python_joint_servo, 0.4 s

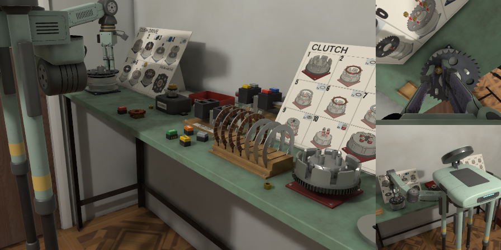R joints -94 105 80 81 76 102 51, 575 444 108, 0 0 -100, -65 -76 0, 13. Torso joints 592. Base. Camera -90 -1032 356, 57 76 -31, 81 -59 1
arm.servo_j([-1.641, 1.835, 1.394, 1.411, 1.333, 1.782, 0.894])
arm.gripper.move(0.013)
torso.move(0.592)
base.move(0.000, 0.000, 0.000)

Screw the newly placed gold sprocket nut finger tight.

arm.servo_j([-1.640, 1.837, 1.395, 1.410, 1.332, 1.782, 1.872])
arm.gripper.move(0.000)
